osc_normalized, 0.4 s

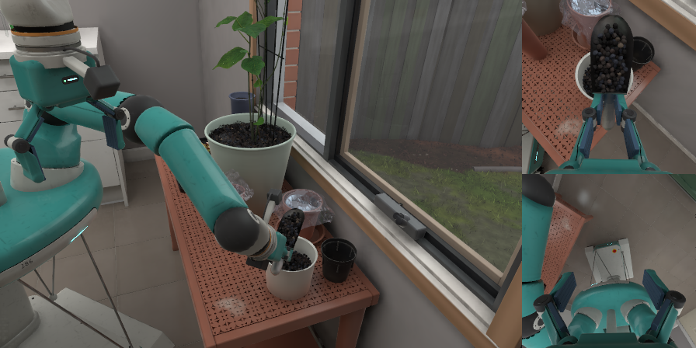R 485 -84 480, 0 0 -100, -18 -98 0, 96. L 659 204 164, 8 68 -73, 100 -5 7, 17. Camera 861 -362 702, -35 79 -50, 91 42 2

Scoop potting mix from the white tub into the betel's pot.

[0.000, 0.000, 0.000, 0.000, 0.000, 0.000, -1.00, -0.178, 0.002, 0.054, -0.022, 0.000, -0.014, 1.00]
